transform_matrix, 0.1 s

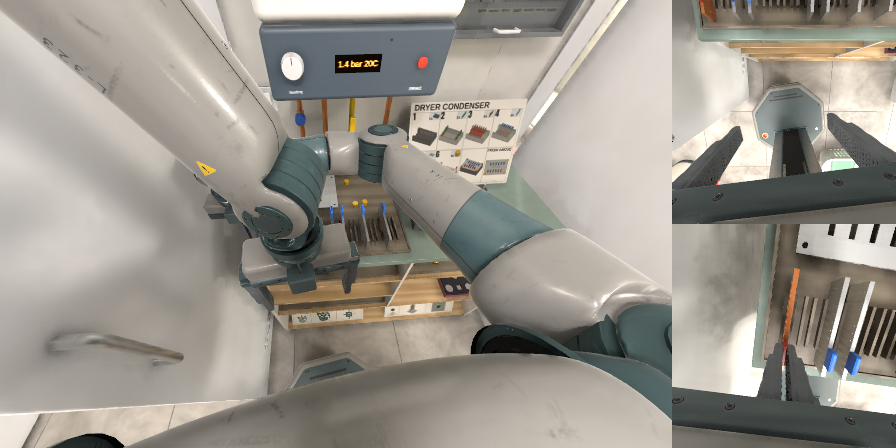R 543 139 80, 0 0 -100, -13 -99 0, 6. L 280 -1 233, 0 0 -100, 0 -100 0, 128. Camera 128 -16 633, 59 -14 -80, -22 -97 0
right matrix: 0.991 -0.131 0.001 0.543 -0.131 -0.991 -0.001 0.139 0.002 0.000 -1.000 0.080; gripper: 0.006
left matrix: 1.000 0.000 -0.002 0.280 0.000 -1.000 0.001 -0.001 -0.002 -0.001 -1.000 0.233; gripper: 0.128

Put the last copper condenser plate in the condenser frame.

right matrix: 0.991 -0.131 0.002 0.543 -0.131 -0.991 0.001 0.138 0.002 -0.001 -1.000 0.105; gripper: 0.000
left matrix: 1.000 0.002 -0.002 0.280 0.002 -1.000 0.001 -0.001 -0.002 -0.001 -1.000 0.233
